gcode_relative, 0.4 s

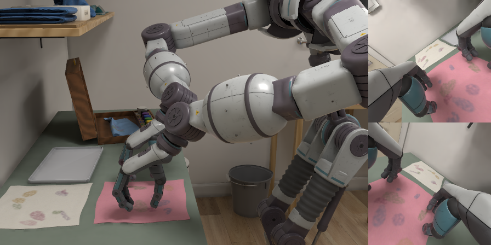R 591 199 44, -1 0 -100, 100 1 -1, 41, tips 21 27 153, 30 89 155, 5 89 155. L 596 387 45, 0 0 -100, -100 8 0, 43, tips 21 -27 153, 30 -90 154, 6 -90 154. Base. Camera 591 1367 553, -10 -95 -29, -99 11 0

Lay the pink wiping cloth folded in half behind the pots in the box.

T1 G91 G1 X-0.8 Y0.4 Z-15.3
T2 G91 G1 X-0.2 Y0.1 Z-15.0 A0.0 B0.0 C0.0 S42.9
